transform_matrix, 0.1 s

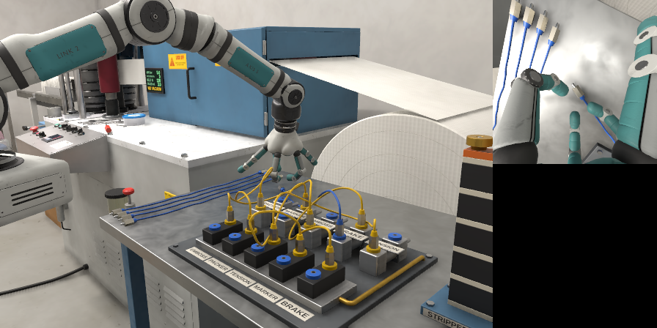R 740 -241 843, 18 18 -97, -70 -67 -26, 41, tips 0 -29 133, 113 -36 129, 17 23 133, -17 23 133, -111 -36 131. Base. Camera -289 -756 1189, 82 50 -26, 51 -86 -3
matrix: 0.689 -0.701 0.185 0.740 -0.725 -0.666 0.176 -0.241 0.000 -0.256 -0.967 0.843; gripper: 0.041; thumb: 0.000 -0.029 0.133; index: 0.113 -0.036 0.129; middle: 0.017 0.023 0.133; ring: -0.017 0.023 0.133; little: -0.111 -0.036 0.131
base: 0.000 0.000 0.000

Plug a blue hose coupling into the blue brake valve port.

matrix: 0.692 -0.698 0.184 0.741 -0.722 -0.669 0.177 -0.242 -0.001 -0.255 -0.967 0.838; little: -0.113 -0.036 0.129
